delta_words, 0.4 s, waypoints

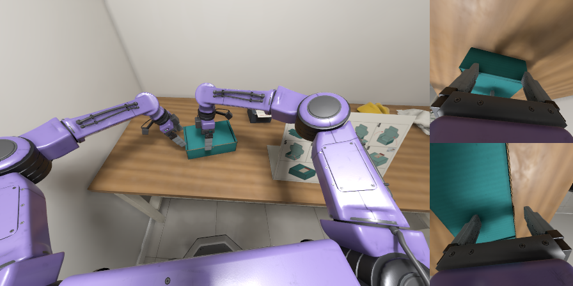R -40 493 420, -7 99 -13, 22 -11 -97, 94. L -159 503 452, 40 91 9, -28 2 96, 94. Base. Camera 584, 0 78 63, 100 0 0

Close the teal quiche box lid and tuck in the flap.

R down 11 tipnear 3 L left 1 down 14 away 1 tipaway 1 tipleft 2 open 1 B500500500
